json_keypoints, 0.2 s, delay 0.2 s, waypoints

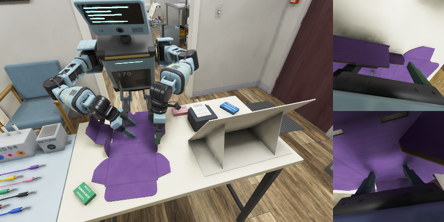R 580 -1 18, 1 58 -81, -100 2 0, 78. L 668 115 66, 10 -15 -98, 99 -3 10, 110. Base. Camera 1202 92 618, -77 10 -62, 15 99 -2
{"right": {"points": [578.1, -70.9, 115.7, 628.7, -2.0, 18.3, 531.0, 0.0, 18.0]}, "left": {"points": [656.5, 133.0, 183.6, 732.7, 112.7, 72.3, 603.5, 116.5, 58.9]}, "base": [0.0, 0.0, 0.000]}

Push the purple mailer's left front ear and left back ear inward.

{"right": {"points": [577.3, -68.0, 103.8, 627.8, -1.5, 4.7, 530.1, 0.2, 4.3]}, "left": {"points": [629.0, 132.4, 193.0, 704.5, 112.8, 81.0, 575.2, 116.7, 68.6]}, "base": [0.0, -0.1, 0.000]}
